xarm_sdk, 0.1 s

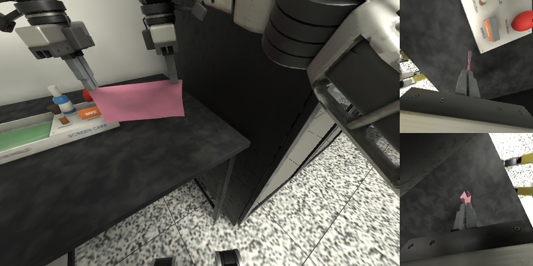R 512 30 977, 1 -9 -100, -99 -12 0, 2. L 489 237 978, -1 -9 -100, 99 -16 0, 2. Base. Head -5 42. Camera 123 -8 1122, 74 -7 -67, -9 -100 0
right.set_servo_cartesian([512.4, 29.7, 977.3, 179.7, -5.3, -83.2])
right.set_gripper_position(18)
left.set_servo_cartesian([488.6, 236.6, 978.4, 179.8, 5.3, 80.5])
left.set_gripper_position(17)
base.move(0.0, 0.0, 0.0)
head.move(-5.1, 42.1)

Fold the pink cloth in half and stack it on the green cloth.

right.set_servo_cartesian([512.5, 30.7, 976.3, 179.7, -5.4, -83.2])
right.set_gripper_position(36)
left.set_servo_cartesian([488.8, 237.7, 978.1, 179.9, 5.2, 80.5])
left.set_gripper_position(34)
base.move(13.0, 0.7, 5.9)
